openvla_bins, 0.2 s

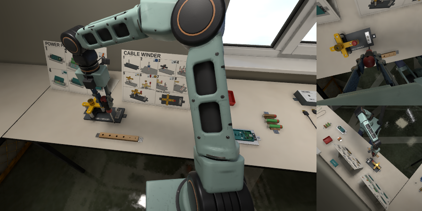R -240 -12 615, 0 65 76, 99 9 -7, 30. Base. Camera 1428, 0 -65 -76

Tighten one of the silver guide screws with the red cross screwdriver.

128 119 112 128 127 126 3 128 128 128
